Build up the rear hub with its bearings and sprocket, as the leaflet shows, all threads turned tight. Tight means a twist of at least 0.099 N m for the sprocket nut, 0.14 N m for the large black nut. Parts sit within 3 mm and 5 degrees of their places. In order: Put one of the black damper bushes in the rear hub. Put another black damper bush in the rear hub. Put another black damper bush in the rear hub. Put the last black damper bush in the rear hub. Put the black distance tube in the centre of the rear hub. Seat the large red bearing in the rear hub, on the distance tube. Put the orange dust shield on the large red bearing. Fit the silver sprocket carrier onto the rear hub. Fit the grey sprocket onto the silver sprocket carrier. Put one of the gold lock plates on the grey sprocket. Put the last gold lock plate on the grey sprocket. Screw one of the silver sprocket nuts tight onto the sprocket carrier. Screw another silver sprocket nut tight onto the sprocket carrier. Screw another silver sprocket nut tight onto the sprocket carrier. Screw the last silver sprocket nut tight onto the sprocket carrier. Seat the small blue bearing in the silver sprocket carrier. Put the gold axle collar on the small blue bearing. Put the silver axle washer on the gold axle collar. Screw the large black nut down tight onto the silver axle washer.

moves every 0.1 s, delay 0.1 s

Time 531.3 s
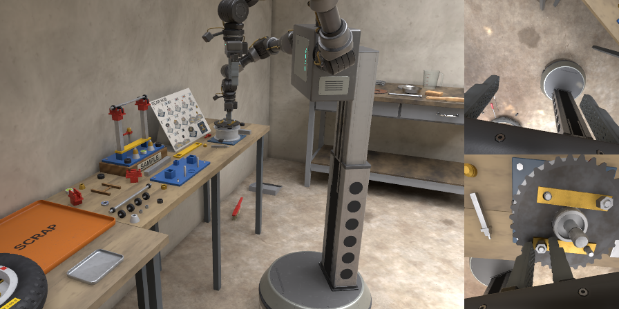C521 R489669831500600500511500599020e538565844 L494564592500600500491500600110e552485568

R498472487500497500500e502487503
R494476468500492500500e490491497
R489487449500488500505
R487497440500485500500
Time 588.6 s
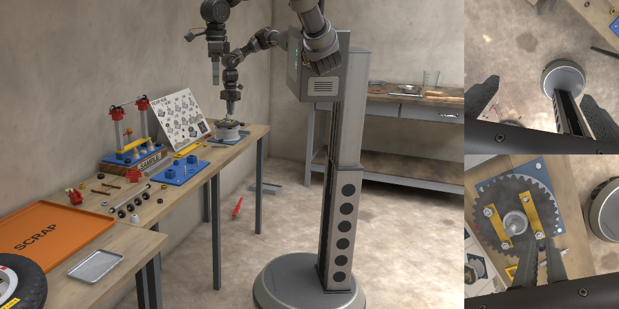C521 R492655835500600500590500455012e541552846 L481565595500600500497500600110e537485567

R507517522501481500500
R502516508
R500507502500497500500
R500501499
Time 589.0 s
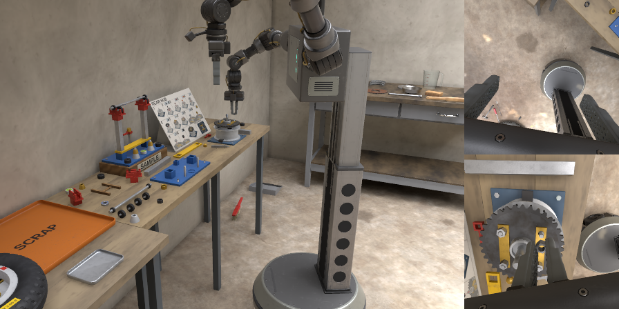C521 R496660846500600500599500485012e545554847 L481564595500600500497500600110e537485567

hold
hold
hold
hold
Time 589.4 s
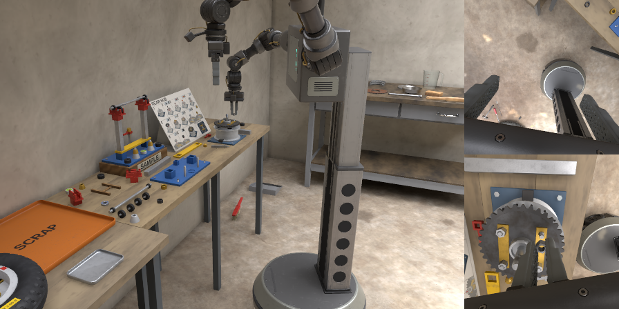C521 R496660846500600500599500486012e545554847 L481564595500600500497500600110e537485567

R498500499
hold
hold
hold
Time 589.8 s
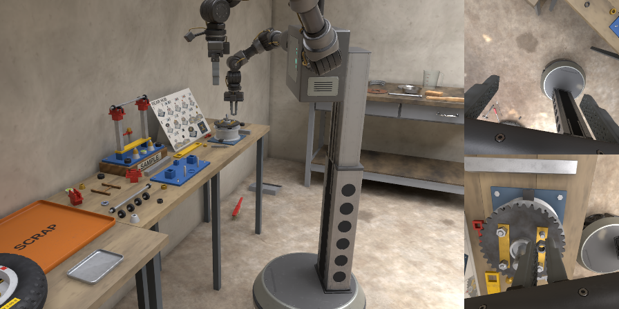C521 R495660845500600500599500486012e545554847 L480565595500600500497500600110e537485567

R501507501
R502514501501500500500
R502515501
R501510500
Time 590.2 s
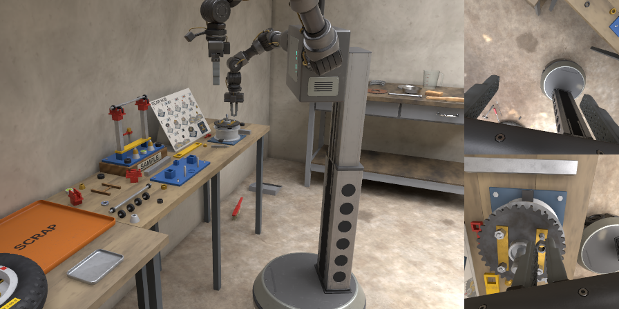C521 R496663846500600500599500486012e544554847 L481564595500600500497500600110e537485567

R500506500
R500507499
R500507500
R500507500
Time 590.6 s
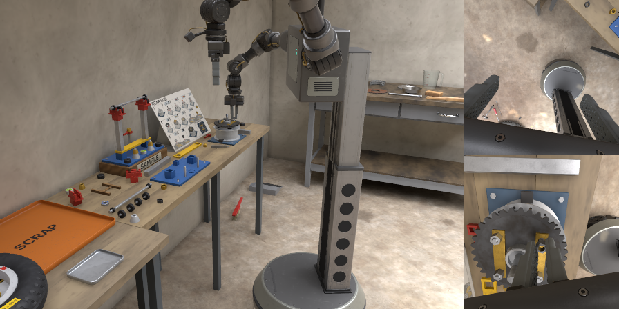C521 R496666846500600500599500486012e542556847 L481564595500600500497500600110e537485567

R500505500
hold
hold
R500501500500500500510
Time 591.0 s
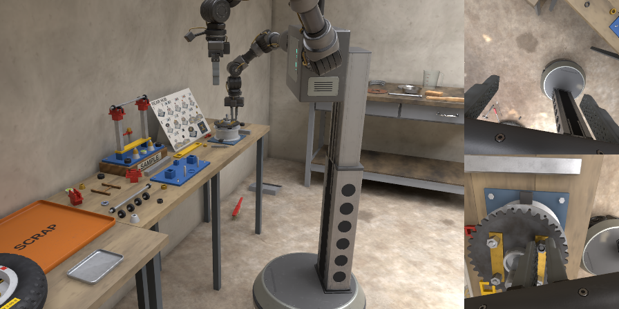C521 R496668846500600501599500486012e541556846 L481564595500600500497500600110e537485567

R500501500500500500508
hold
hold
hold
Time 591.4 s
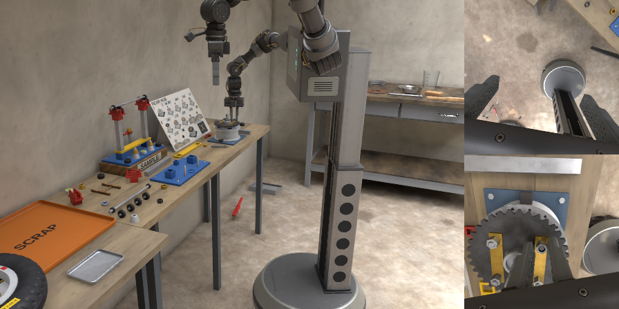C521 R496668846500600501599500486020e541556846 L480565595500600500497500600110e537485567

hold
R501498500500500500480
hold
hold
hold
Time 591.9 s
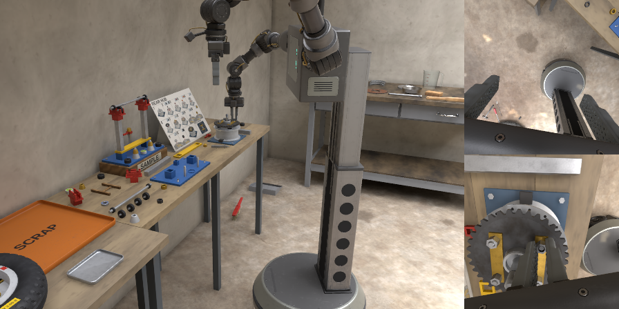C521 R496668846500600500599500486012e541556846 L480565595500600500497500600110e537485567

R500499500500504500500
R500499500500523500500
R500499500500544500500
R500499500500557500500
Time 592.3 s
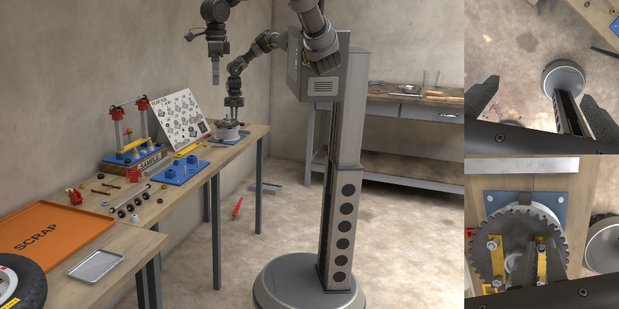C521 R496668846500600501597500477012e541557846 L481564595500600500497500600110e537485567

R500499500500560500500
R501499500500561500500
R501499500500561500500
R501499500500562500500
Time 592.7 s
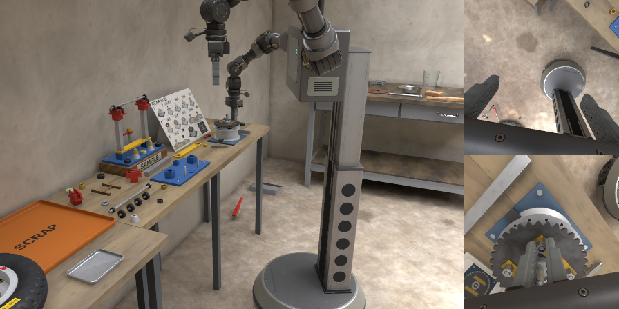C521 R496668846500600500553500415012e542558846 L480564595500600500497500600110e537485567

R501499500500561500500
R500499500500561500500
R500499500500561500500
R500499500500561500500
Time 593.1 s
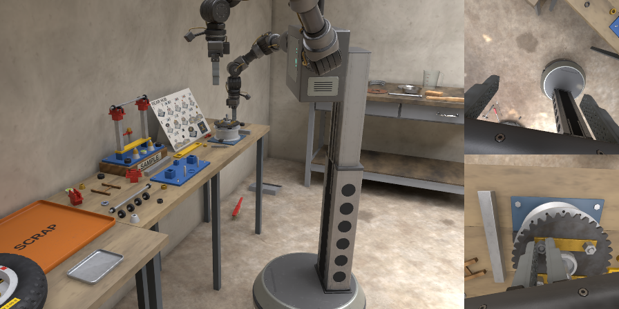C521 R496668846500600500474500403012e543559847 L480564595500600500497500600110e537485567

R500499500500561500500
R500499500500561500500e499498500
R500499500500560500500
R500499500500561500500
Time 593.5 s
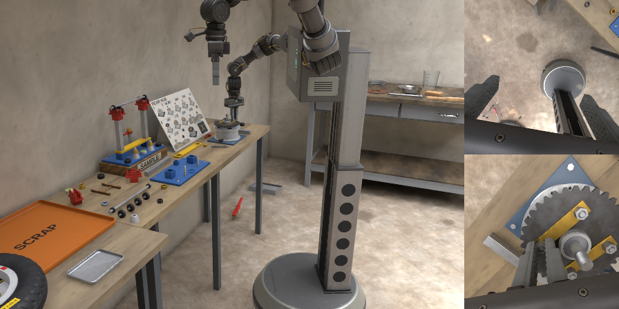C521 R496668846500600500412500453012e544560847 L480564595500600500497500600110e537485567

R500499500500562500500
R500499500500562500500
R500499500500561500500
R500499500500561500500
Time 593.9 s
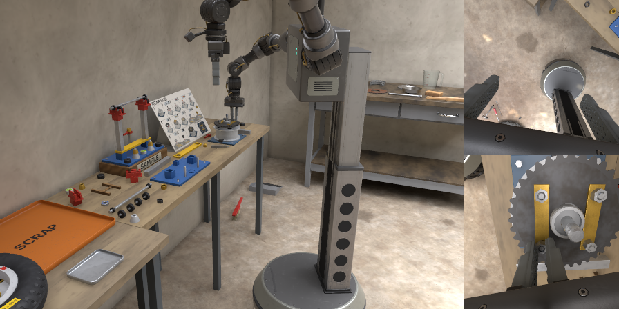C521 R496668846500600500405500532012e544560847 L480565595500600500497500600110e537485567

R500499500500561500500
R500499500500561500500
R500499500500561500500
R500499500500562500500
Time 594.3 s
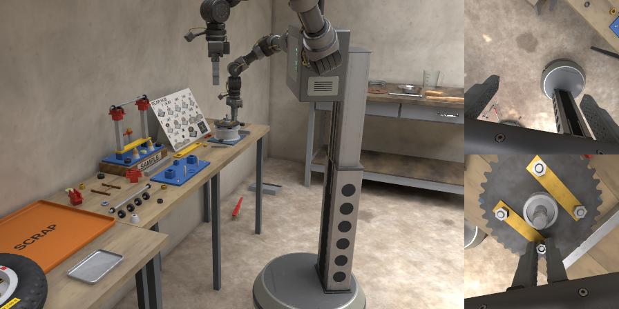C521 R496668846500600500457500590012e545561847 L480564595500600500497500600110e537485567

R501499500500561500500e500499501
R501499500500561500500
R501499500500561500500
R500499500500561500500
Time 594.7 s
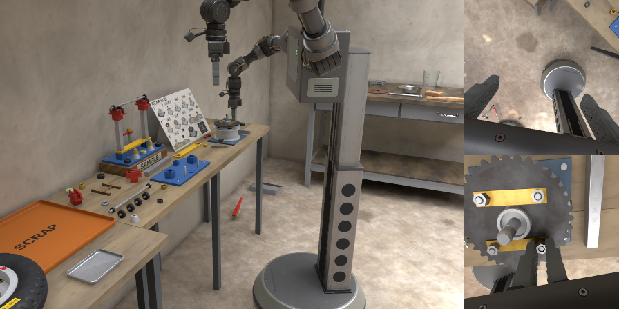C521 R496668846500600500537500593012e545562847 L481565595500600500497500600110e537486567

R500499500500558500500
R500499500500538500500
R500499500500518500500
hold
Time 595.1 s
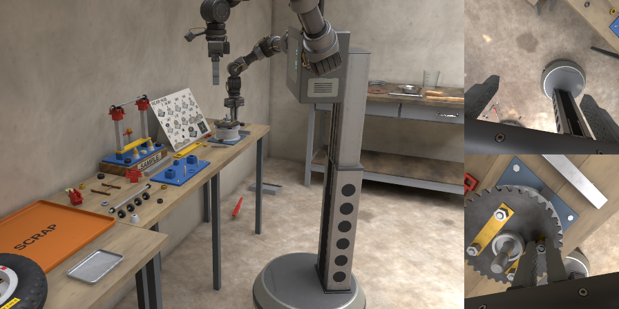C521 R496669846500600501589500546012e545563847 L481564595500600500497500600110e537486568

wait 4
R501498500
hold
hold
hold
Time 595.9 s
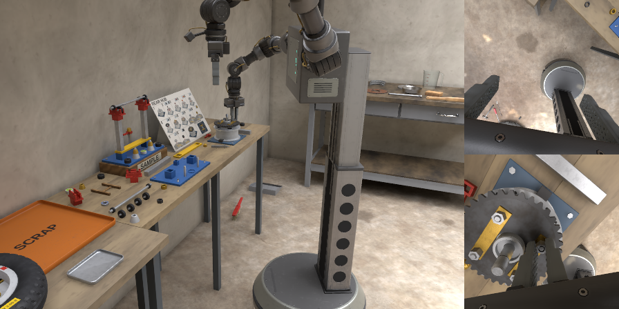C521 R496669846500600501590500543012e545563847 L480565595500600500497500600110e537486568

R501498500500500500510
R501498500500500500508
hold
hold
R500500499500496500500
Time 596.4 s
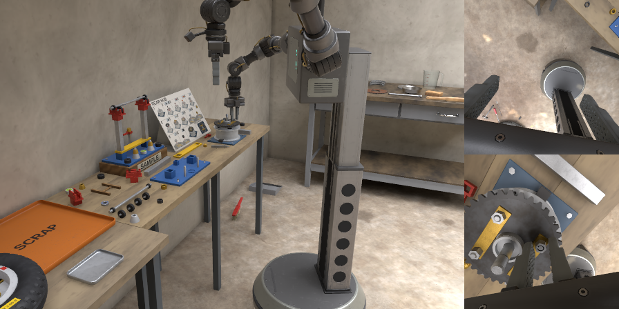C521 R496668846500600501590500543020e546562847 L481564595500600500497500600110e537486568

R500500500500478500500
R500500500500457500500
R500500500500443500500e499496500
R500500499500440500500
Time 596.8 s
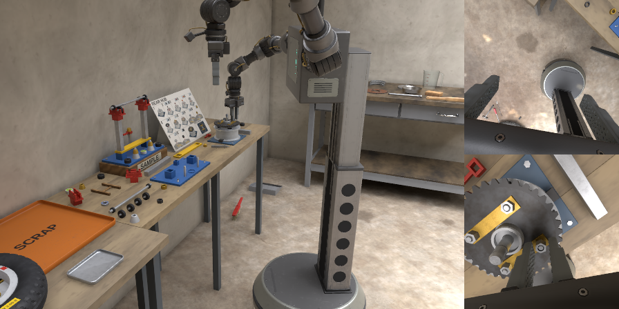C521 R496668846500600500569500573020e546562847 L480565595500600500497500600110e537486568

R500499499500440500500
R500500499500440500500
R500500500500440500500
R500500500500440500500
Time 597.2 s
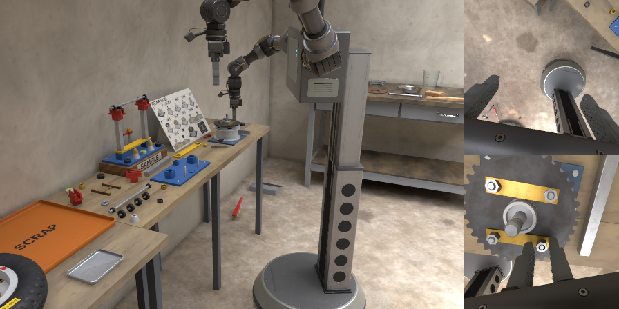C521 R496668846499600500496500600020e545561847 L481565595500600500497500600110e537486568

R500500500500440500500
R500500500500440500500e496496499
R500499500500439500500
R500499500500439500500
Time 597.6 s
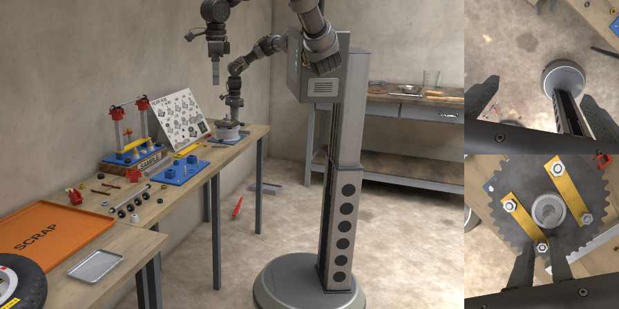C521 R496668846500600500425500566020e545561847 L481564595500600500497500600110e537485567

R501500500500440500500
R500500500500439500500
R500500500500440500500
R500500500500439500500
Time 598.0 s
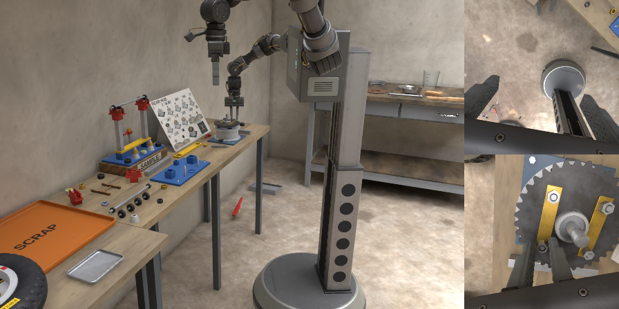C521 R496668846500600500400500491020e544560847 L481565595500600500497500600110e537485567

R501500500500439501500
R500500500500440501500
R501499500500440500500e497496500
R500499500500440500500
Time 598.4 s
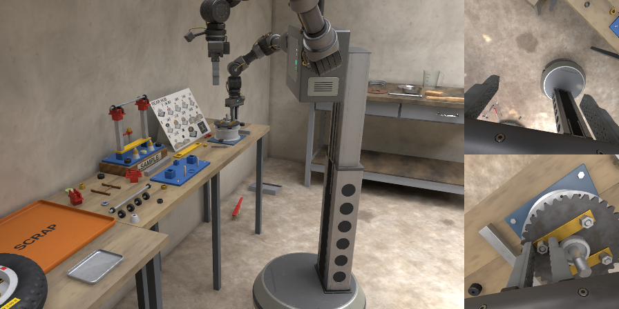C521 R496668846500600500437500422020e544560847 L481565595500600500497500600110e537485567

R500499500500440500500
R500500500500439500500
R500500500500440500500
R500500500500440500500
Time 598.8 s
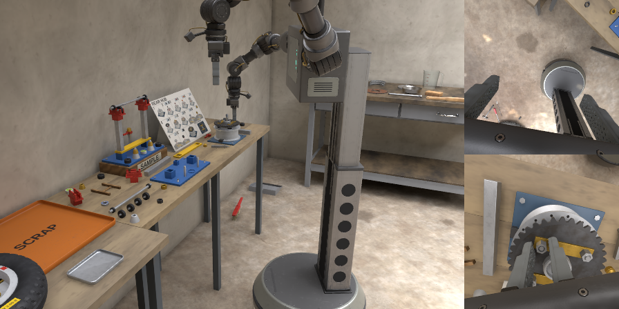C521 R496668846501600500513500401020e543559847 L481564595500600500497500600110e537485567

R500500500500440500500e499497500
R500500500500443500500
R500500500500462500500
R500500500499482500500
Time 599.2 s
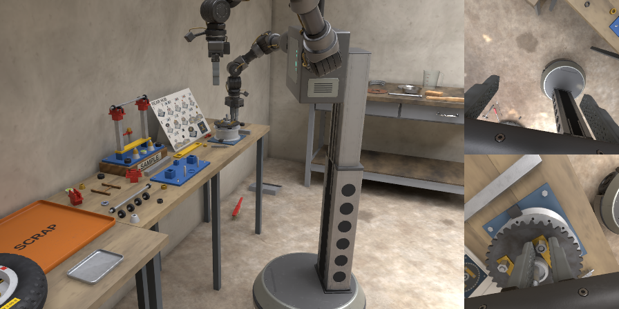C521 R496668846500600501578500437020e542558847 L481565595500600500497500600110e537486568

R500500500
R500500500500500500480
hold
hold
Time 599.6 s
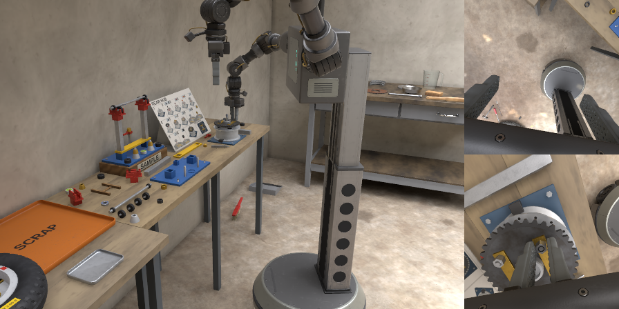C521 R496668846500600500583500443012e542558847 L481564595500600500497500600110e537486568

hold
R500499499500504500500
R500499499500522500500
R500500500500543500500
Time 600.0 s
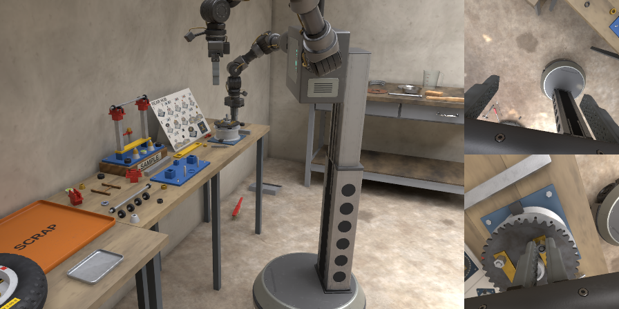C521 R496668846500600500580500440012e542558847 L481564595500600500497500600110e537486568

R500500500500556500500e501501500
R500500500500560500500
R500500500500561500500
R500499500500561500500
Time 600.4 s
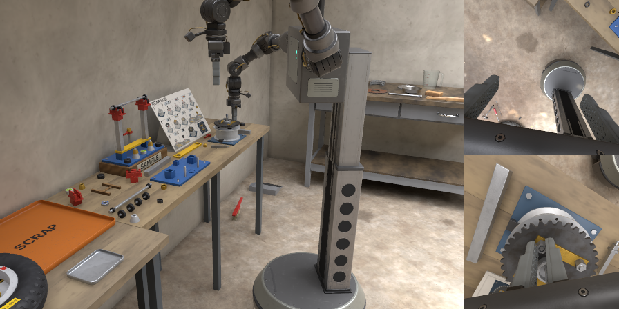C521 R496668846500600500520500402012e543559847 L481564595500600500497500600110e537486568

R500499500500560500500
R500500500500560500500e500499500
R500500500500561500500
R500500500500561500500
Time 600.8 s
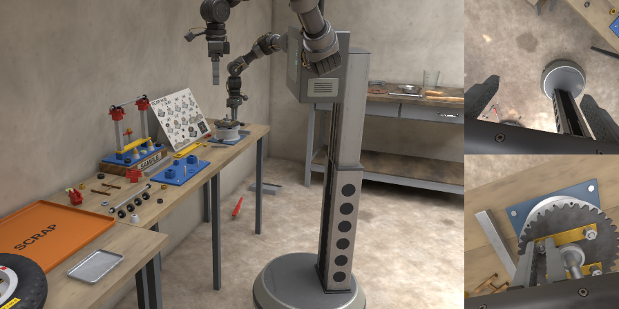C521 R496668846500600500443500418012e544559847 L481564595500600500497500600110e537486568

R500500500500560499500
R500500500500560499500
R500500500500561500500
R500500500500561500500
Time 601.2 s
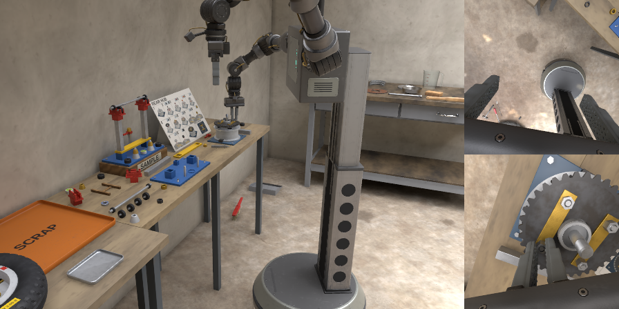C521 R496668846500600500401500484012e544560847 L480565595500600500497500600110e537485567

R501500501500560500500
R501499501500560500500
R501499500500560499500e500499500
R501499500500560499500
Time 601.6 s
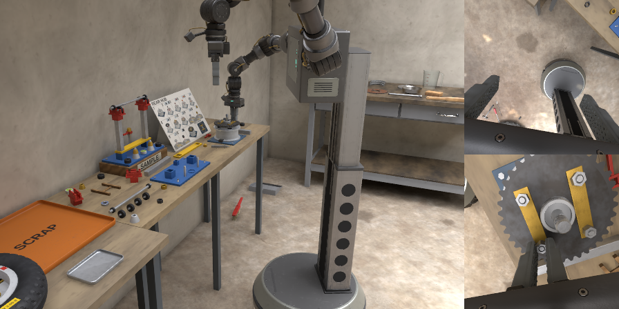C521 R496668846499600500420500560012e545561847 L480565595500600500497500600110e537485567

R501499500500561499500
R501500500500560500500
R501500500500561500500
R501500500500560500500
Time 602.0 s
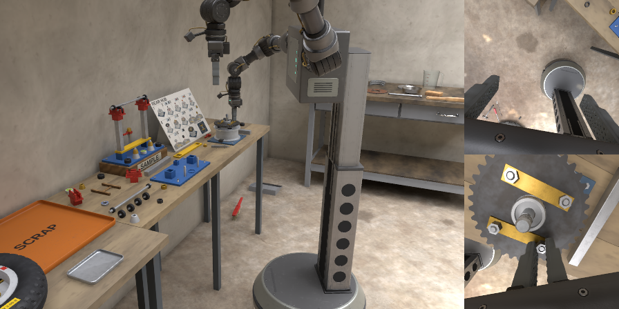C521 R496668846499600500488500599012e545561847 L480564595500600500497500600110e537485567

R501500500500560500500
R501500500500560500500e500499500
R501499500500561500500
R501499499500557500500
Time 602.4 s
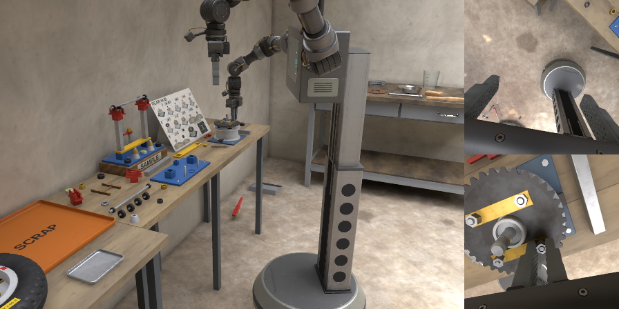C521 R496668846500600501563500578012e545562847 L480564595500600500497500600110e537485567

R501499499500538500500
R501499499500517500500
hold
hold
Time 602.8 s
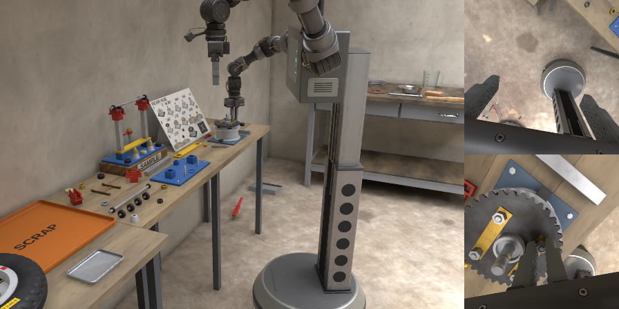C521 R496668846500600501590500543012e545562847 L480564595500600500497500600110e537486567

hold
R501499500499499500510
R501499500499500500508
R501499500500500500500
hold
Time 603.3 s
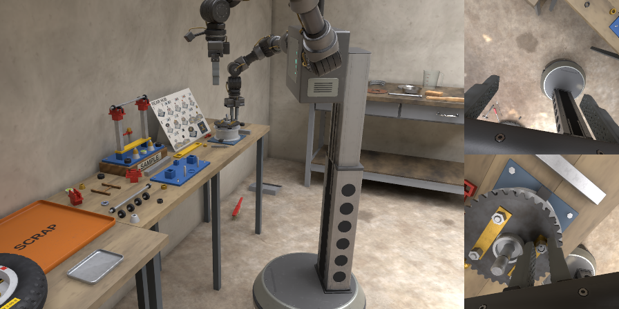C521 R496668846500600500590500543020e546562847 L480564595500600500497500600110e537485567

R500500499500487500500
R499500500500466500500
R499500500500449500500
R500500500500441500500
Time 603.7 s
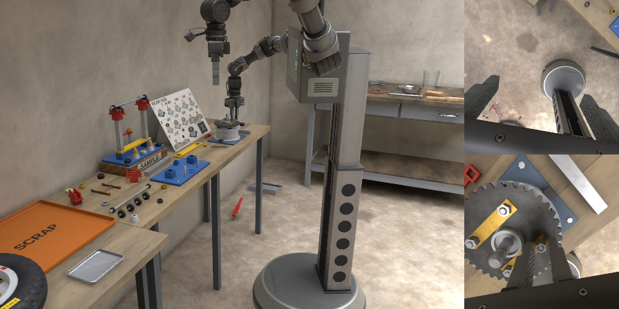C521 R496668846500600500576500566020e546562847 L481564595500600500497500600110e537485567

R500500499500439500500
R500500500500439500500e496496499
R500500500500440500500
R500500500500440500500
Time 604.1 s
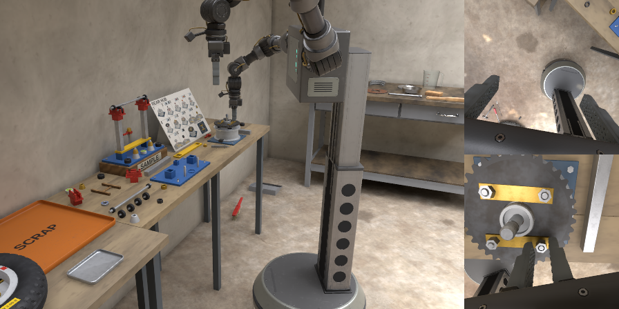C521 R496668846500600500505500600020e545562847 L481564595500600500497500600110e537485567

R500500499500440500500
R500499500500439500500
R501499500500439500500
R501500500500440500500
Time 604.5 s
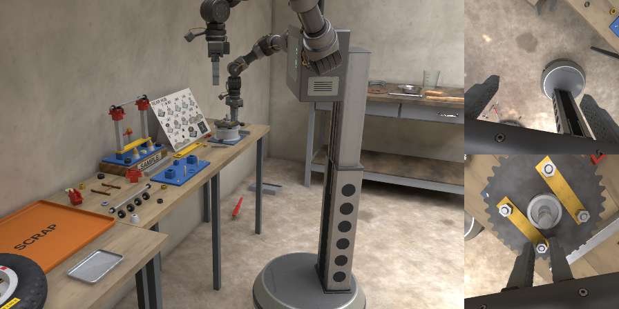C521 R496668846500600500432500573020e544561847 L480565595500600500497500600110e537485567

R500500500500440500500
R500500500500440500500
R500500500500440500500
R500500500500440501500e499496501
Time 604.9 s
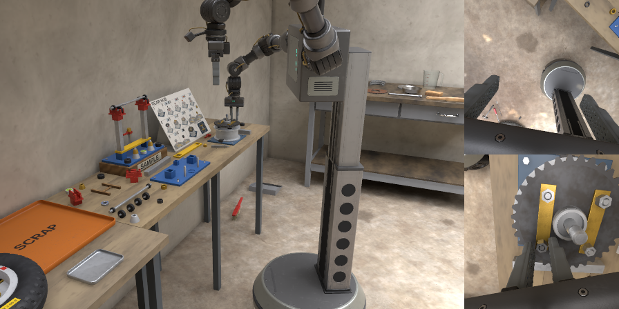C521 R496668846500600500400500502020e544561847 L481564595500600500497500600110e537485567

R500500500500439501500
R500499500500440500500
R500499500500439500500
R500500500500440500500
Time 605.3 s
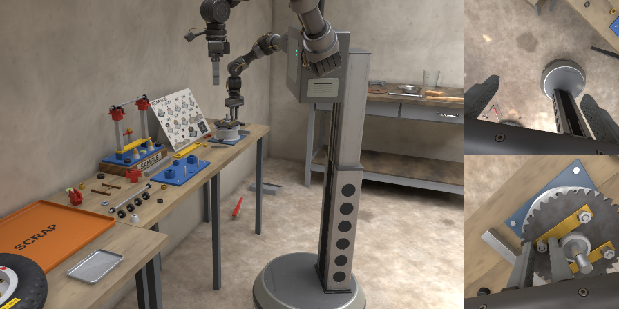C521 R496668846500600500430500429020e544560847 L481564595500600500497500600110e537486568

R501500500500439500500
R500500500500439500500e497496499
R500500500500440500500
R500500500500440500500
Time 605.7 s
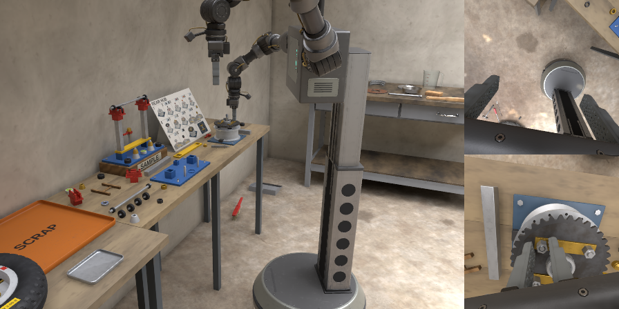C521 R496668846500600500503500400020e543559847 L481564595500600500497500600110e537485568

R501500500500439500500
R500500500500439500500
R500500500500452500500
R500500500500473500500
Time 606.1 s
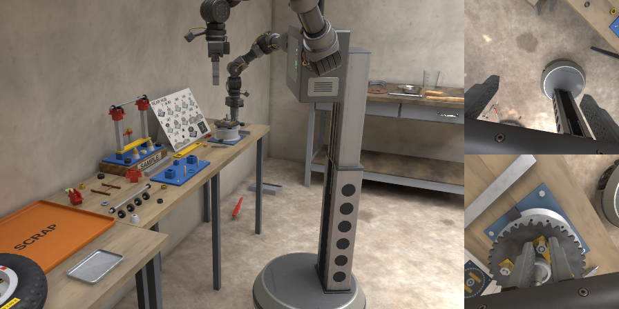C521 R496668846500600500574500432020e542558846 L481565595500600500497500600110e537485567

hold
hold
R500499500500500500480
hold
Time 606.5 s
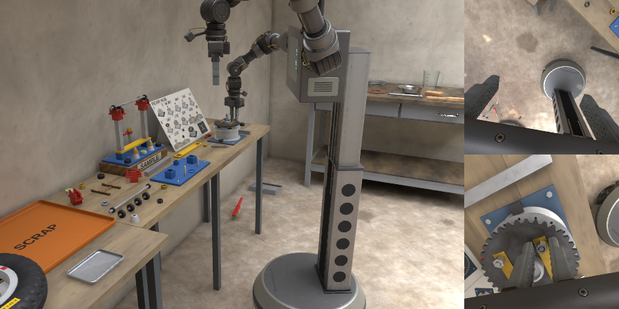C521 R496668846500600500583500444020e542558846 L481564595500600500497500600110e537485567

hold
hold
R500500499500513500500
R500500499500534500500
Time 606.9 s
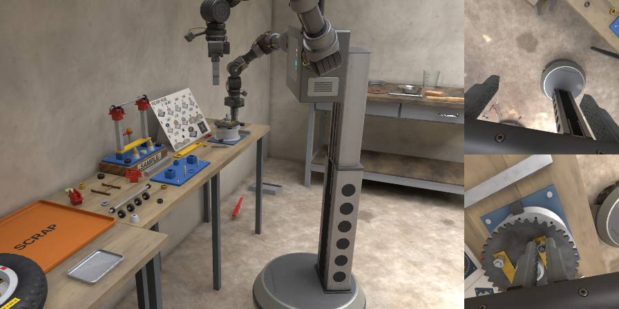C521 R496668846500600501582500443012e542558846 L481564595500600500497500600110e537485567

R500500499500551500500e500500500
R500500500500559500500
R500500500500560500500
R500500500500561500500
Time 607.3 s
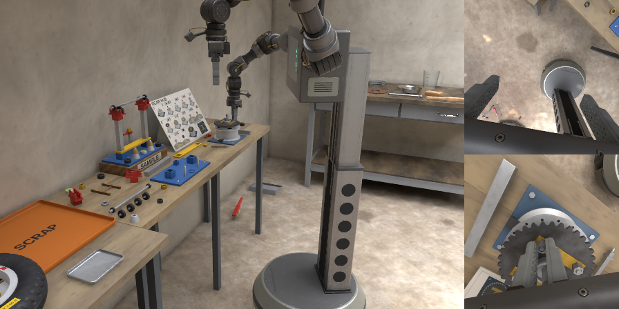C521 R496668846500600500530500405012e542558846 L481564595500600500497500600110e537485567

R500500500500560500500
R500500500500561500500
R500500500500560500500
R500500500500561500500e499498500
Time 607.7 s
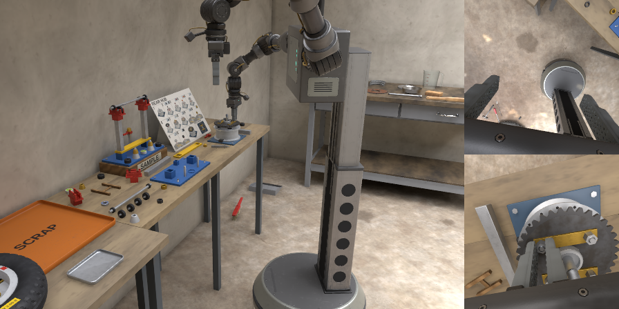C521 R496668846500600500452500412012e543560847 L481564595500600500497500600110e537485567

R500500501500561500500
R500500501500560500500
R500500501500560500500
R500500501500561500500
